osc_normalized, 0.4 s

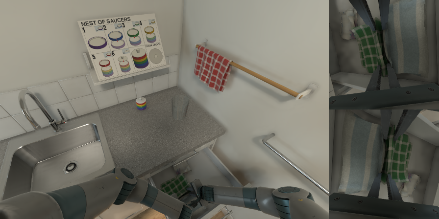R 508 -86 646, 31 32 -90, 70 56 44, 20. L 422 23 646, 37 24 -90, -70 -57 -44, 20. Base. Head 10 42. Camera 138 13 1672, 73 13 -67, 17 -99 0

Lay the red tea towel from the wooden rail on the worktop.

[0.011, -0.039, 0.193, -0.077, 0.075, -0.015, 0.69, -0.016, -0.008, 0.197, -0.055, 0.094, -0.001, 0.69, 0.000, 0.000, 0.000, 0.000, 0.000]
